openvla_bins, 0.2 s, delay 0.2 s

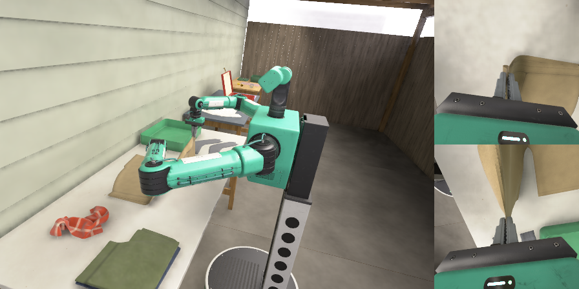R -145 -59 1596, -9 91 40, -96 -19 21, 2. L -296 200 1265, -9 91 41, -96 -19 21, 5. Base. Camera 845, 10 -91 -40

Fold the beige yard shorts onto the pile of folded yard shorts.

117 122 129 128 128 128 2 124 125 128 128 128 128 5 128 128 128
